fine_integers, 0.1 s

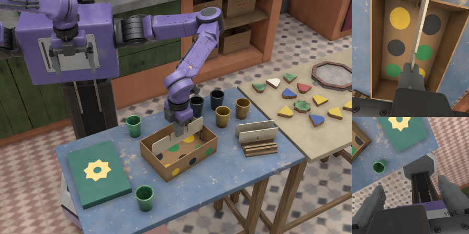R 355 49 346, 0 0 -100, 0 -100 0, 94. L 447 355 115, -1 0 -100, -87 -49 1, 2. Base. Camera 1323 226 1010, -72 10 -68, 14 99 -1
35529,4930,34621,-31399,16,-18,9400,44701,35466,11537,27077,-15765,-75,175,0,0,0

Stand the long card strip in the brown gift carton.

35543,4933,34613,-31398,16,-16,9400,44720,35480,8341,27083,-15769,-45,0,-13,0,5
